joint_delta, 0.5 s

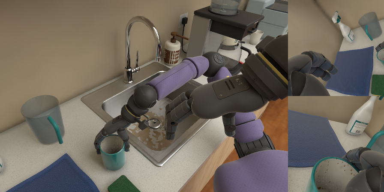R joints -12 129 39 109 107 -45 50, 589 -255 244, -1 27 -96, 100 4 0, 72, tips 15 -1 106, 26 87 107, 7 87 107. L joints 168 -14 -72 41 -82 115 -119, 407 -80 537, 0 0 -100, -100 0 0, 83, tips 17 11 104, 26 -92 107, 7 -92 107. Torso joints 150. Camera 509 146 789, -2 -78 -63, -100 0 3

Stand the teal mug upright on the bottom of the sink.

R515509524468542462471485t503529500i500471498m500483501 L500500500501500500500500
